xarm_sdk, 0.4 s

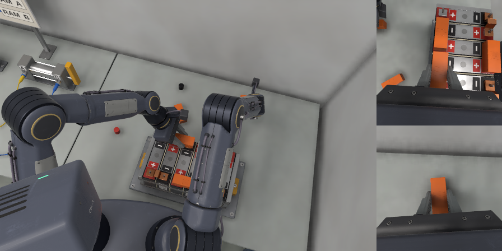R 644 -374 21, 52 -1 -85, -2 -100 0, 31. L 386 -135 176, -9 -51 -86, -99 17 0, 31. Base. Camera -4 -156 1099, 43 1 -90, 10 -99 4
right.set_servo_cartesian([644.4, -374.0, 21.2, -179.8, -31.4, -1.2])
right.set_gripper_position(240)
left.set_servo_cartesian([385.5, -135.5, 176.0, -179.9, -31.2, -99.7])
left.set_gripper_position(240)
base.move(0.0, 0.0, 0.0)

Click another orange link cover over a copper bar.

right.set_servo_cartesian([643.9, -373.5, 21.8, -179.9, -31.4, -1.2])
right.set_gripper_position(3)
left.set_servo_cartesian([385.4, -134.0, 158.9, -179.8, -30.9, -99.7])
left.set_gripper_position(358)
base.move(0.0, -0.1, 0.0)
